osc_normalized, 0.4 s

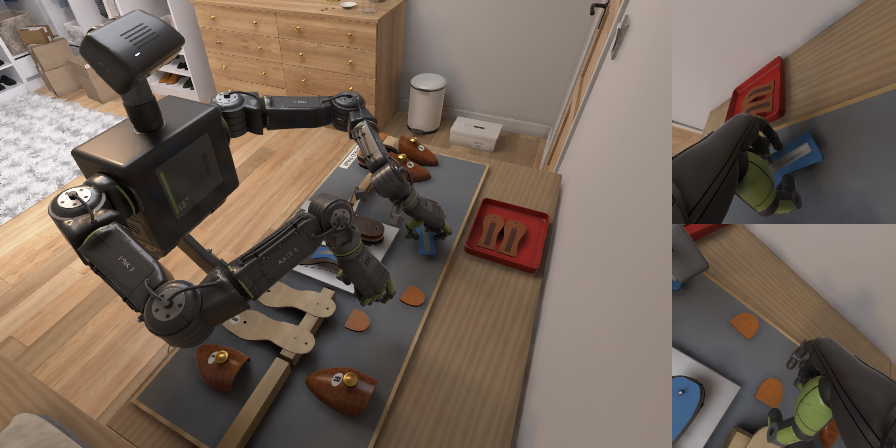R 541 -20 98, -25 0 -97, 97 0 -25, 37, tips 15 11 113, 15 83 114, 6 44 74, -10 40 66, -21 39 59. L 597 251 29, -3 10 -99, -92 -39 -1, 21, tips 17 -22 107, 17 -71 108, 6 -44 68, -10 -41 61, -21 -40 55. Base. Camera 757 -474 775, -37 62 -69, 88 47 -5

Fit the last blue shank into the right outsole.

[0.000, 0.000, 0.000, 0.000, 0.000, 0.000, 0.22, 0.000, 0.000, 0.000, 0.000, 0.000, 0.000, 0.000, 0.000, 0.000, 0.000, 0.000, 0.000, 0.000, 0.000, 0.000, 0.003, -0.002, 0.068, 0.000, 0.000, 0.000, 0.87, 0.000, 0.000, 0.000, 0.000, 0.000, 0.000, 0.000, 0.000, 0.008, 0.000, 0.000, 0.000, 0.000, 0.000, 0.000, 0.000, 0.000, 0.000]
